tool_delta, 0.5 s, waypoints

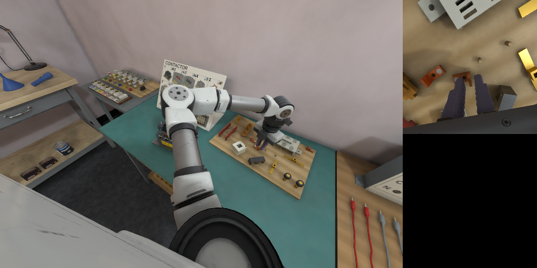R 283 508 396, 0 100 1, 51 0 -86, 16. Base. Head 20 47. Camera 551, 0 73 68, 100 0 0

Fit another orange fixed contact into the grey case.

R500500509500500500484 B500500500
